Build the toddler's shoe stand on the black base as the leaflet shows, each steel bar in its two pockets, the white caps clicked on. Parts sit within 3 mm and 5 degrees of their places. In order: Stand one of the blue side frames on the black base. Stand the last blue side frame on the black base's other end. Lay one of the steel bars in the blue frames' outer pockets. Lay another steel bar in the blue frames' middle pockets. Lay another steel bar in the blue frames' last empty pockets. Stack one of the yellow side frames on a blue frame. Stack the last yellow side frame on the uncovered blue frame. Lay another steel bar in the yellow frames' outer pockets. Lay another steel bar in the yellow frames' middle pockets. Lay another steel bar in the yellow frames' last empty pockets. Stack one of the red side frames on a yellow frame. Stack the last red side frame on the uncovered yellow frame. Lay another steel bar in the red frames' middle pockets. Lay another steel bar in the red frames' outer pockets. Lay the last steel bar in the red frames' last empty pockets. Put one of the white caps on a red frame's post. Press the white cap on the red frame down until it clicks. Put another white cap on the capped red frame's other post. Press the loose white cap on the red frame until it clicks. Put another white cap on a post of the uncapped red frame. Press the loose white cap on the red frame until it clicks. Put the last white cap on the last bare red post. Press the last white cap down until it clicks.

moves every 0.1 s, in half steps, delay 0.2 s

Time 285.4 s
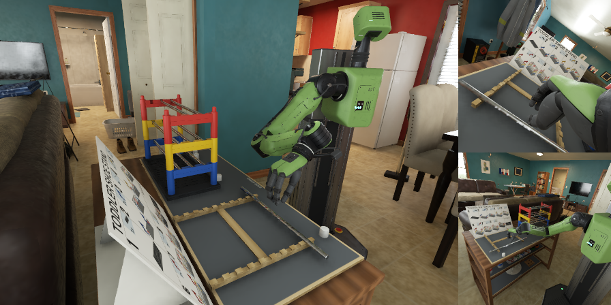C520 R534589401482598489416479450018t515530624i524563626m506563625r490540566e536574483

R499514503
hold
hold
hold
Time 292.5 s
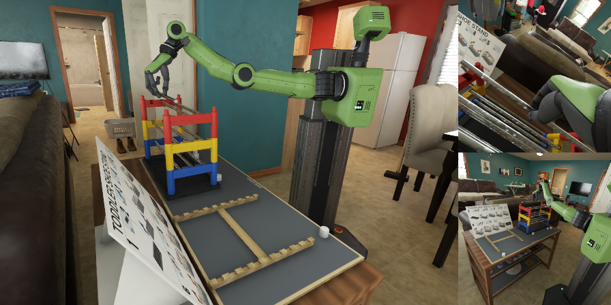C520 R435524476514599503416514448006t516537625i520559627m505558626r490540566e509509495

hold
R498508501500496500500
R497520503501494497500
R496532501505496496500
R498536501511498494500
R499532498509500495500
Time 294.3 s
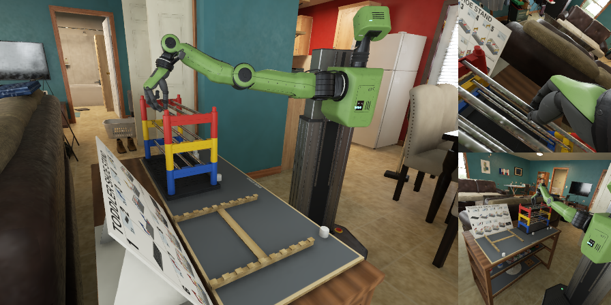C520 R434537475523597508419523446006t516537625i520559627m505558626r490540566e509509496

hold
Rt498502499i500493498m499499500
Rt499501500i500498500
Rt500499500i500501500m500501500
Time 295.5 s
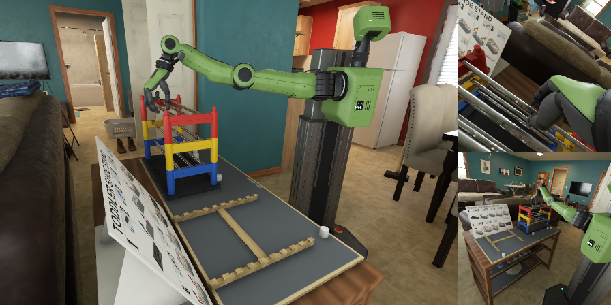C520 R435537476523597508419523446027t515526625i522569626m506568625r490540566e509509496

Ri501499500
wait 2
R502496499
R502478499497500503500
R503458497496500508500
R509440478498500511500
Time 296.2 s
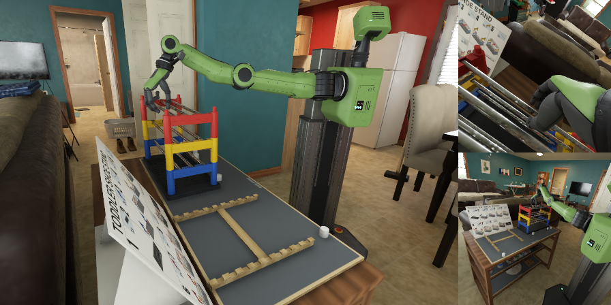C520 R435536475522597507419523446026t515526624i524568626m506567625r490540566e509509496

R517434453503500514500
R527442422509500512500
R535456404513500512500
R541472393515500512500
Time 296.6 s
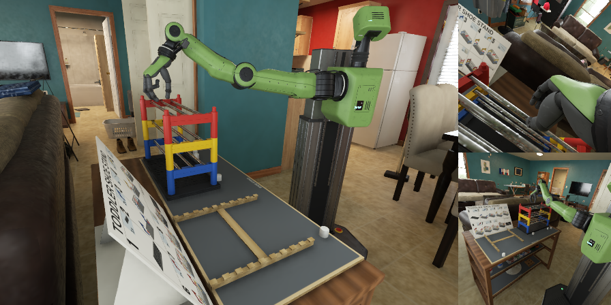C520 R436525470515599508418517446026t515526624i524568626m506567625r490540566e510508492

R546482393514500510500
R550492394512498510500
R554500397512498510500
R556508398510498511500
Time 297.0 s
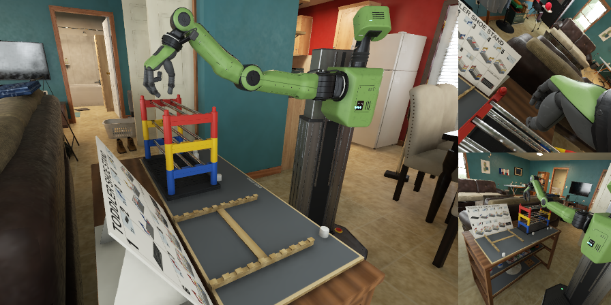C520 R444520448507598518416516448026t515526624i524568626m506567625r490540566e513509480

R559512401509498512500
R563518404507496512500
R566522407505496513500
R569528410502496512500
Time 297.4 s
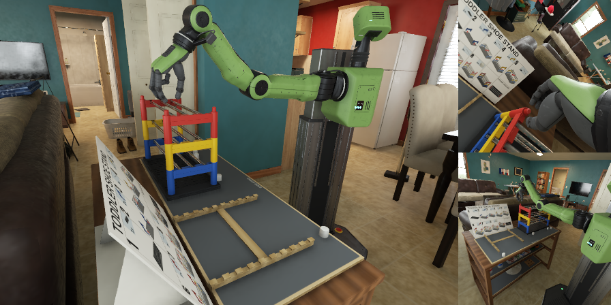C520 R455521428499597525416513447026t515526624i524568626m506567625r490540566e518514468

R573532415502494512500
R575536421502492510500
R577542425499492509500
R579546430498492507500
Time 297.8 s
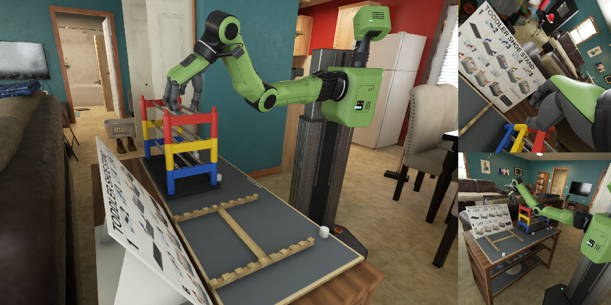C520 R469527410489595528417507444026t515526624i524568626m506567625r490540566e524522459

R581550436498492505500
R583552442497490503500
R585556447497490503500
R587558453496490501500
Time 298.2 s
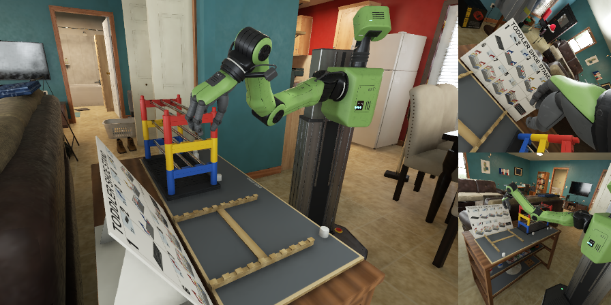C520 R485537396483595526420502440026t515526624i524568626m506567625r490540566e530533454

R587560457494490500500
R589562463493492498500
R589562469493492498500
R592562477494490496500
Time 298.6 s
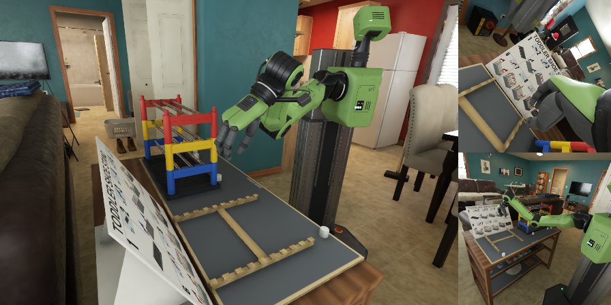C520 R504551385479596521425498434026t515526624i524568626m506567625r490540566e539547451

R593562480493490494500
R595562486493490492500
R595562492491492493500
R598560500490492491500
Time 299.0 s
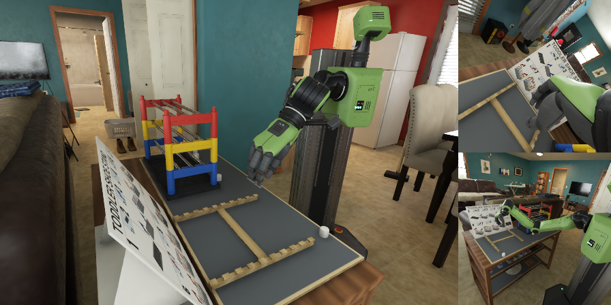C520 R520562381481597516429497430026t515526624i524568626m506567625r490540566e544555452

R598558504491492488500
R600556510491492486500
R599554514491492486500
R597554520492492484500
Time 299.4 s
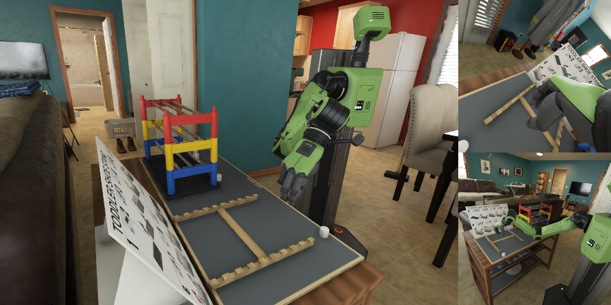C520 R543576381487599507434497425026t515526624i524568626m506567625r490540566e553570457

R591556522494494483500
R573556520494494485500
R551554515496496489500
R526542507498496494500
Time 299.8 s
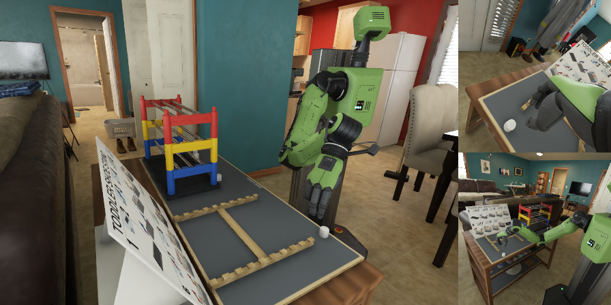C520 R561588385498600502437500422026t515526624i524568626m506567625r490540566e560580463

R510530503
R502514499
hold
hold
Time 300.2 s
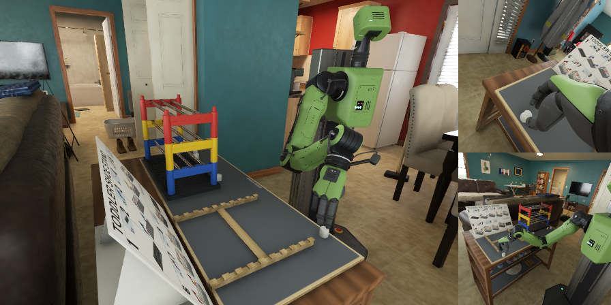C520 R564594386500600501439500421026t515526624i524568626m506567625r490540566e562583467

R500512500500498500500t500496500i500504500m500504500
R500526500m500505500
R501532502498496501500
R501528502
R501522502500498500500
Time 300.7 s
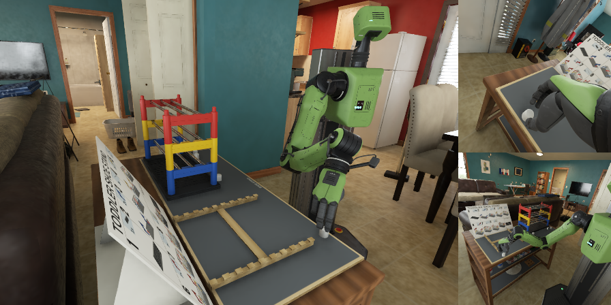C520 R564597386500600501439500420033t515523624i524571626m507571625r490540566e562585469

R502516499
R502510499
R500506500
hold
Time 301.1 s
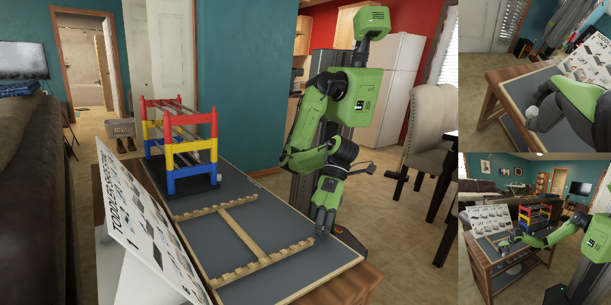C520 R564602386500600500441500420034t515522624i524572626m507572625r490540566e562586471

hold
hold
Rt501513500i498494500m497494501
hold
Ri498494501m498493501
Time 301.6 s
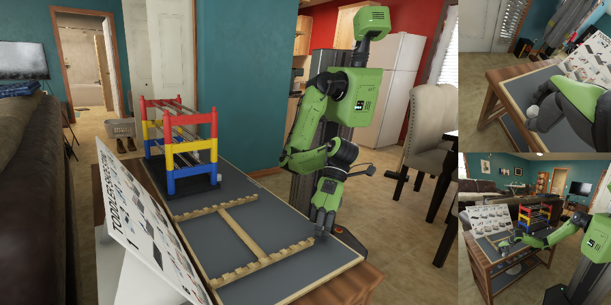C520 R564602386500600500441500420034t515523624i523571626m506572625r490540566e562586471

Ri499494500m500492499
Rt500504500i500494500m500491499
Rt500506499i500493500m500491499
Rt500510498i500493500m501490498
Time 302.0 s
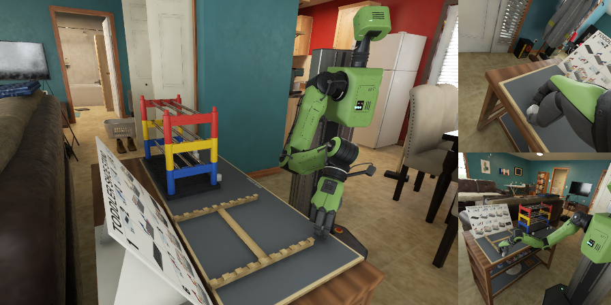C520 R564602386500600500441500420017t516532625i521564626m504564627r490540566e562586471

Rt500511497i499492499
Rt499512497i499492498
Rt498512496i499493498
hold
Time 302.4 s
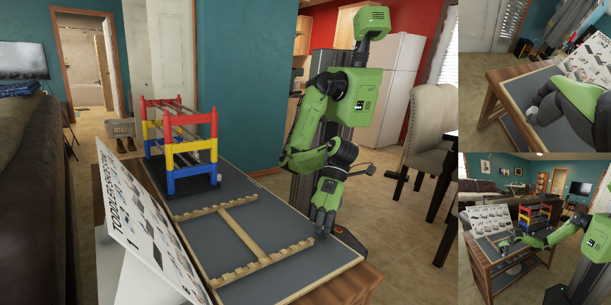C520 R564602386500600500441500419015t516531626i521561627m504561627r490540566e562586471

hold
R502482499
R499460498500504500500
R494434483
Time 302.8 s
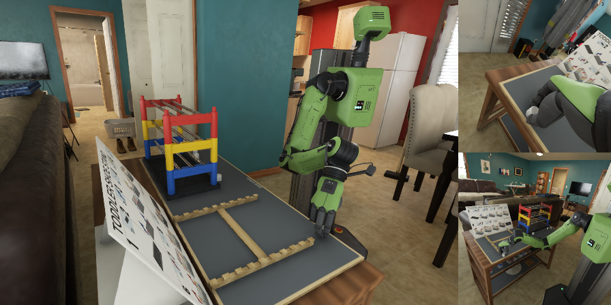C520 R564602386500600500441500420015t515531625i521561627m504561627r490540566e562586471

R486424467501506502500
R475418450
R466418438501502502500
R462418433
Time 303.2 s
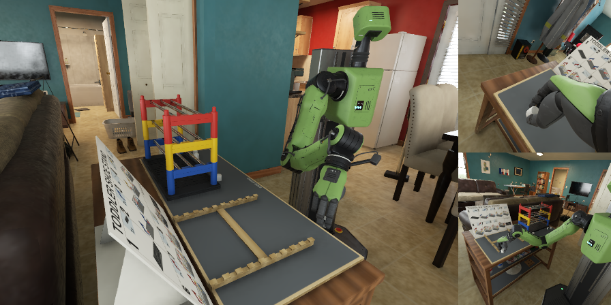C520 R563591383500600500438500421015t515531625i521561627m504561628r490540566e562581464

R460420434
R461422440
R463430447499500498500
R471444462
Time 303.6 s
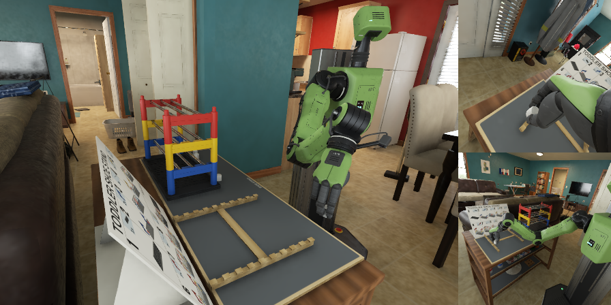C520 R556574370499600501438500422015t515531625i521561627m504561628r490540566e563568449

R480460473
R489478487
hold
R500500500
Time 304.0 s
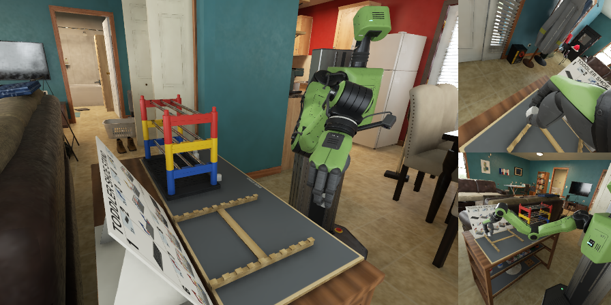C520 R549562361500600501438501422015t515531625i521561627m504561628r490540566e563556440

hold
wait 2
R502502499
hold
R503502501500500500500
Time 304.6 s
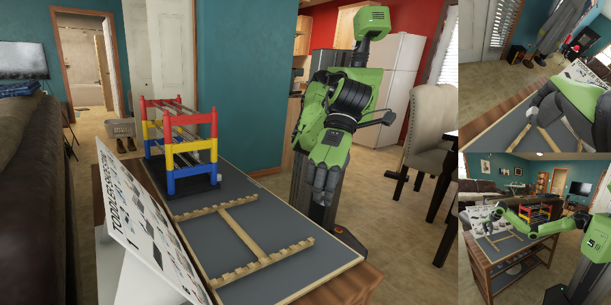C520 R549562361500600501438501422015t515531625i521561627m504561628r490540566e563556440

hold
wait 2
R500496500
R500488500e500488500
R500474500e500474500
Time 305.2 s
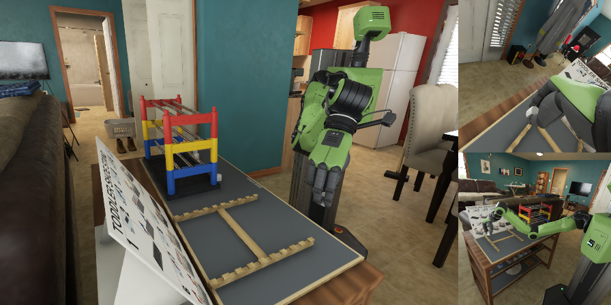C520 R549562361500600501438500422015t515531625i521561627m504561628r490540566e563556440

R500460500e500460500
R500450500e499452498
R500440500e500446496
R500446500e501450497
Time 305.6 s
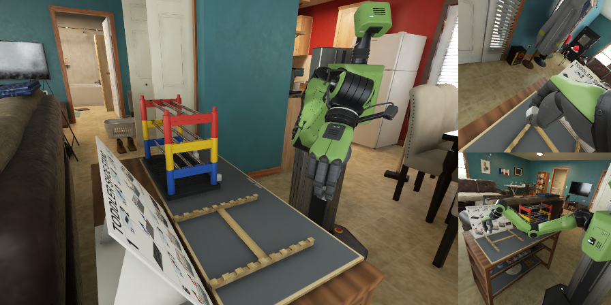C520 R549556361500600501438500422015t515531625i521560627m504561628r490540566e563549440

R502452499e500454500
R502454499e500454500
R502454499e500454500
R500452500e500454500
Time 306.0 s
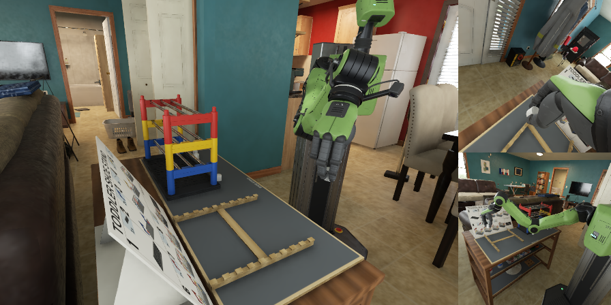C520 R549546361500600501438501422015t515531625i521560627m504561628r490540566e563541440

R500454500e500456500
R500454500e500456500
R500456500e500456500
R500456500e500456500
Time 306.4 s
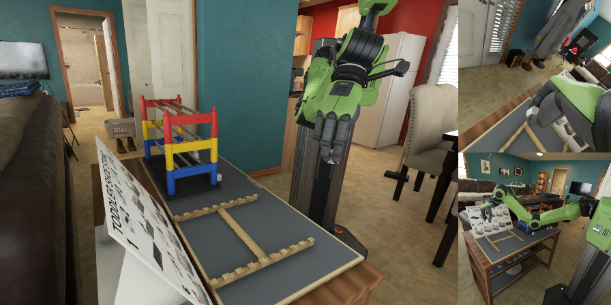C520 R549535361500600500438501422015t515531625i521560627m504561628r490540566e563529440

R502456499e500456500
R502462499e501460502
R502474499e500470504
hold
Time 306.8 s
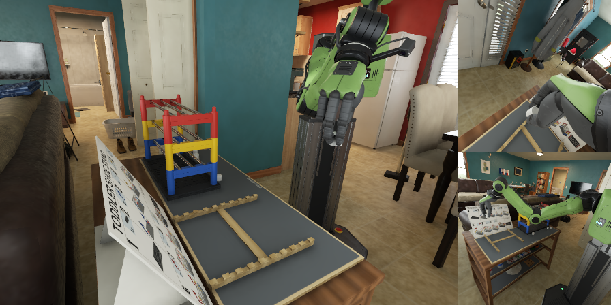C520 R549526361500600500438501422015t515531625i521560627m504561628r490540566e563520440

hold
hold
hold
hold
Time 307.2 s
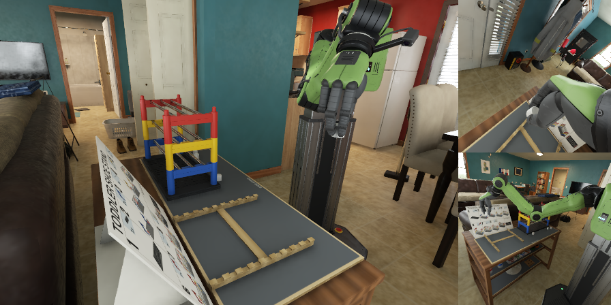C520 R549525361500600501438500422015t515531625i521560627m504561628r490540566e563518440

hold
B502500494
B505500483
B509500469
R496500501500502500500 B512500456
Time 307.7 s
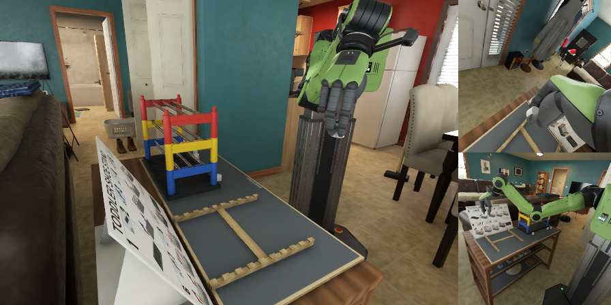C520 R549524361500600500438500422015t515531625i521560627m504561628r490540566e563518440

B515499446
B517499436
R498500501 B520499429
B521498424
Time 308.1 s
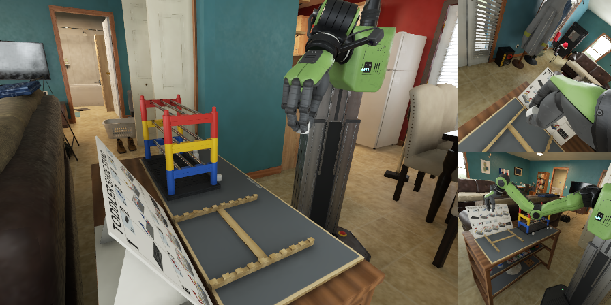C520 R526524369500600500427500432015t515531625i521560627m504561628r490540566e549519446

B523498419
B523498418
B523498419
R500498500 B522498420
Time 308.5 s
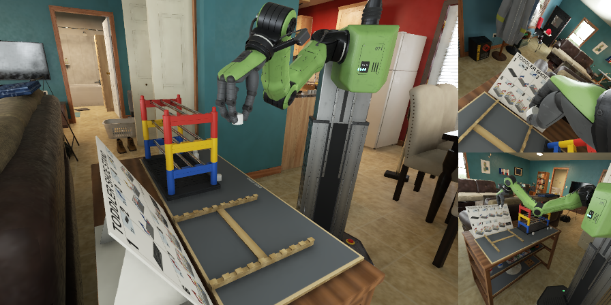C520 R493524387500600500414500449015t515531625i521560627m504561628r490540566e532519458

B521498426
B519499433
B517499441
R502500499 B514499450
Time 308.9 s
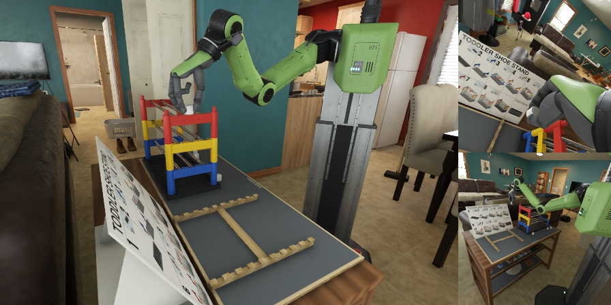C520 R467524409500600500406500467015t515531625i521560627m504561628r490540566e521518469

B511499461
R502498499 B507499475
R504498499 B503500487
hold
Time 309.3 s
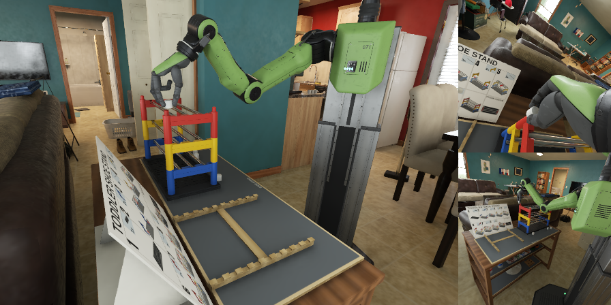C520 R450524430500600500402500482015t515531625i521560627m504561628r490540566e513518481

hold
hold
R500500500
hold
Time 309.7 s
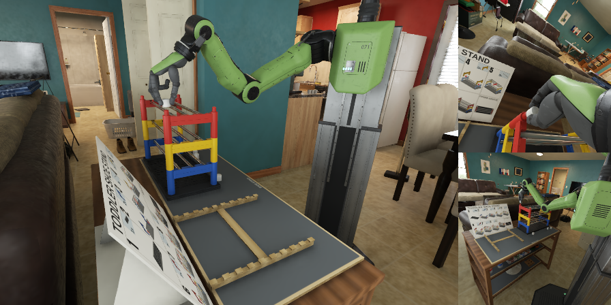C520 R450524432500600500401500483015t515531625i521560627m504561628r490540566e513518482

hold
R500504496501498502500
R501508491501494502500
R501512491
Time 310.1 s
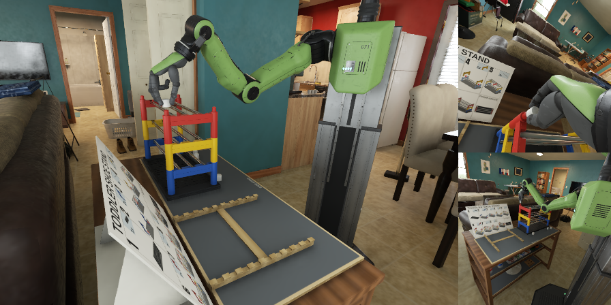C520 R449524432500600500401500483015t515531625i521560627m504561628r490540566e513519482

R500514496
R500516500
R501516502
R500514500
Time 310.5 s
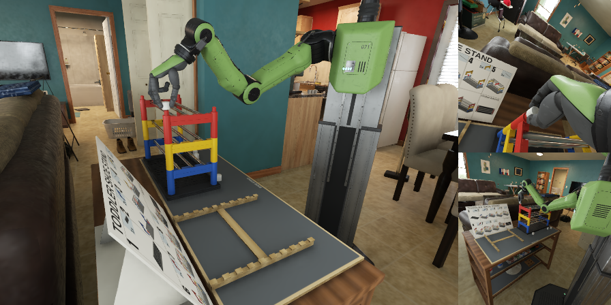C520 R449527431500600500402500481015t515531625i521560627m504561628r490540566e514520482

R500514500500502500500
hold
hold
hold
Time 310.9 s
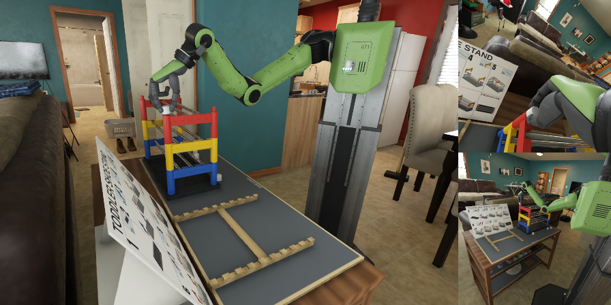C520 R449530431500600500402500482015t515531625i521560627m504561628r490540566e514521483

hold
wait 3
Rt496485499i500506500m500508500
Rt497486499i499506500m500507499
Rt498484499i499506500
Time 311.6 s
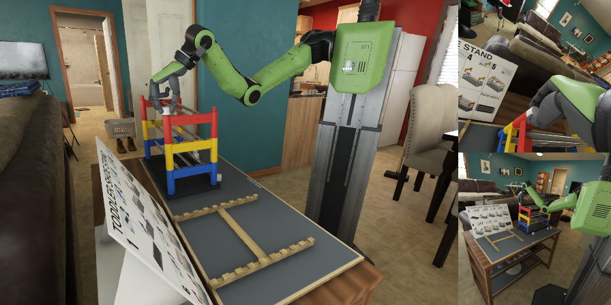C520 R449530431500600500402500482015t515531625i521560627m504561628r490540566e514521483

Rt499494499i500506499m500507499
Rt500502500i501506500m500505500
Rt500507500i501506499m500503499
Ri500503499
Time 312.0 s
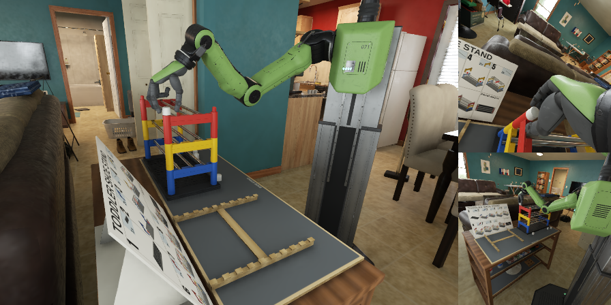C520 R449530431500600500402500482039t512515624i520568626m504571626r490540566e514521483

Rt500504500
hold
hold
R500488500
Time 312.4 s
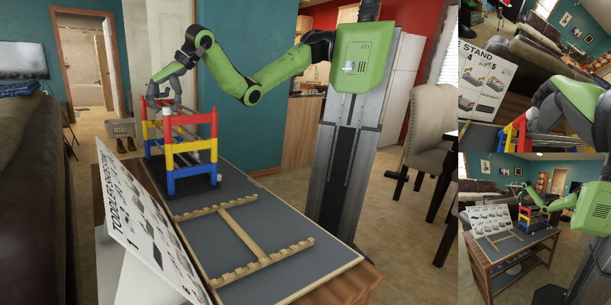C520 R449530431500600500402500482034t512522624i521572625m504572626r490540566e514521483

R500478500500498500500
R497468499
R495470498500498500500
R483478494500496500500
R471492491
